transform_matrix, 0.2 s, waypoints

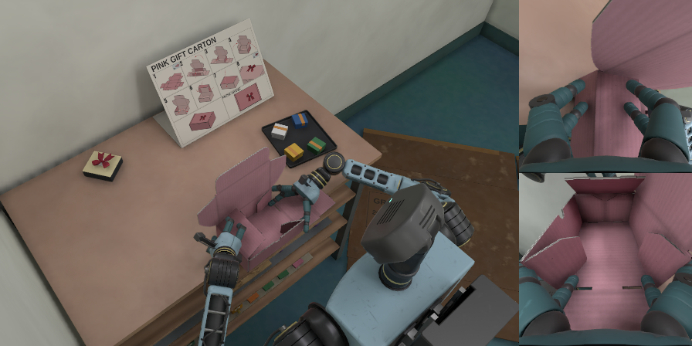R 456 -68 829, -1 92 -40, 100 1 -1, 112, tips 18 -95 112, 19 96 111, -19 62 131, -19 -49 131. L 479 128 893, 65 -50 -57, 2 -73 68, 54, tips 19 35 131, 19 -35 131, -19 -35 131, -19 36 131. Base. Camera -102 502 2072, 46 -39 -79, -63 -78 2
right matrix: 0.001 1.000 -0.012 0.456 0.403 0.010 0.915 -0.068 0.915 -0.006 -0.403 0.829; gripper: 0.112; thumb: 0.018 -0.095 0.112; index: 0.019 0.096 0.111; middle: -0.019 0.062 0.131; ring: -0.019 -0.049 0.131
left matrix: 0.757 0.025 0.653 0.479 0.459 -0.732 -0.503 0.128 0.466 0.680 -0.566 0.893; gripper: 0.054; thumb: 0.019 0.035 0.131; index: 0.019 -0.035 0.131; middle: -0.019 -0.035 0.131; ring: -0.019 0.036 0.131
base: 0.000 0.000 0.000

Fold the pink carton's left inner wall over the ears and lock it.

right matrix: 0.013 1.000 -0.019 0.455 0.415 0.012 0.910 -0.067 0.910 -0.020 -0.415 0.819; thumb: 0.018 -0.094 0.113; index: 0.019 0.094 0.113; middle: -0.019 0.057 0.132; ring: -0.019 -0.047 0.131
left matrix: 0.759 0.027 0.651 0.485 0.306 -0.897 -0.320 0.117 0.575 0.442 -0.688 0.881; gripper: 0.055; ring: -0.019 0.037 0.131
